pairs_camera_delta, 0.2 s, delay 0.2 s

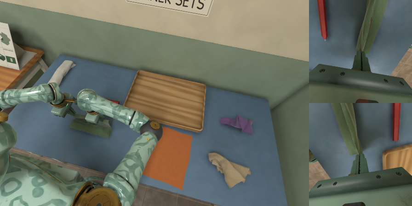R -278 83 815, -3 46 89, 24 -86 46, 2. L -438 53 828, -2 47 88, -24 86 -46, 2. Base. Camera 874, 5 -53 -85

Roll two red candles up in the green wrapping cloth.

R: position x=-6 y=+9 z=-26 rotation rx=+2.5 ry=+0.6 rz=-0.1 grip=-2 | L: position x=-6 y=+11 z=-25 rotation rx=+2.8 ry=+0.6 rz=-0.2 grip=-2 | base forward=+0 left=+0 turn_left=+0.0
